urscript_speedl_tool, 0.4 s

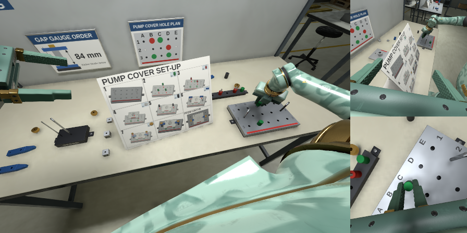R 418 483 444, 17 94 29, 84 2 -55, 19. L -261 192 257, 78 44 44, 45 9 -89, 110. Base. Camera 1391, 0 80 60, 100 0 0

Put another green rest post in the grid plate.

speedl(in_tool([-0.007, 0.000, 0.024, 0.00, 0.00, 0.00]), a=5) # right
rq_move(254) # right
speedl(in_tool([0.000, 0.000, 0.000, 0.00, 0.00, 0.00]), a=5) # left
rq_move(0) # left
set_base([0.000, 0.000, 0.000])
